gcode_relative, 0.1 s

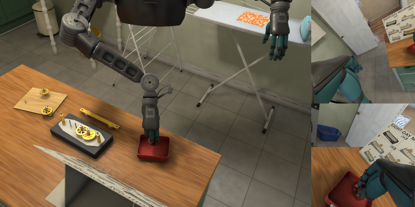R 597 44 77, 5 4 -100, 100 4 5, 2, tips 15 38 124, 24 55 126, 6 55 125, -10 43 56. L 381 467 377, 0 0 -100, -100 0 0, 96, tips 15 12 123, 21 -106 124, 4 -106 125, -13 -107 122. Base. Camera 1291 45 906, -73 0 -68, -3 100 3

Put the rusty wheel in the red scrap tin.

T1 G91 G1 X1.0 Y-0.5 Z-6.0 A0.0 B0.0 C0.0 S0.0
